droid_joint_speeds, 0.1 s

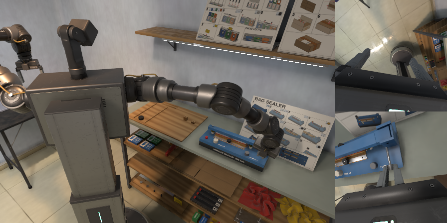R joints 75 135 -132 68 -15 38 96, -112 -820 107, 39 -19 -90, -72 -67 -17, 15. L joints 136 37 -135 93 -75 34 136, 533 380 358, 0 0 -100, 0 -100 0, 110. Torso joints 806. Base. Camera -823 -201 864, 84 -16 -52, -19 -98 -1

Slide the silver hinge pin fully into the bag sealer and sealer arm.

[0.07, 0.00, -0.05, -0.02, 0.00, -0.03, -0.03, 0.92, 0.00, 0.01, 0.00, 0.01, 0.00, 0.00, 0.00, 0.00, 0.000, 0.000, 0.000, 0.00]
